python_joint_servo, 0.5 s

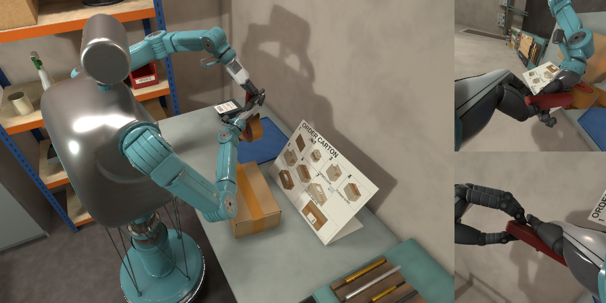R joints 29 23 -46 104 99 31 29, 547 -57 1186, 45 76 46, 83 -54 9, 0, tips 64 96 79, 22 64 96, 5 64 99. L joints 100 9 -76 84 84 -60 -37, 515 -104 1220, 56 -7 -82, 21 98 6, 15, tips 15 -31 124, 17 -61 125, 4 -61 125. Torso joints 383. Base. Camera -110 -788 1795, 43 58 -70, 79 -61 -2
right.servo_j([0.504, 0.407, -0.797, 1.817, 1.720, 0.545, 0.503])
right.gripper.move(0.000)
right.move_thumb(0.064, 0.096, 0.079)
right.move_index(0.022, 0.064, 0.096)
right.move_middle(0.005, 0.064, 0.099)
left.servo_j([1.746, 0.163, -1.328, 1.468, 1.461, -1.049, -0.648])
left.gripper.move(0.015)
left.move_thumb(0.015, -0.031, 0.124)
left.move_index(0.017, -0.061, 0.125)
left.move_middle(0.004, -0.061, 0.125)
torso.move(0.383)
base.move(0.000, 0.000, 0.000)

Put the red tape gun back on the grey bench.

right.servo_j([0.475, 0.481, -0.768, 1.879, 1.754, 0.537, 0.508])
right.move_thumb(0.064, 0.095, 0.079)
right.move_index(0.023, 0.079, 0.104)
right.move_middle(0.005, 0.084, 0.111)
left.servo_j([1.747, 0.163, -1.327, 1.471, 1.460, -1.047, -0.644])
left.gripper.move(0.000)
left.move_thumb(0.019, -0.067, 0.107)
left.move_index(0.020, -0.038, 0.114)
left.move_middle(0.005, -0.048, 0.119)
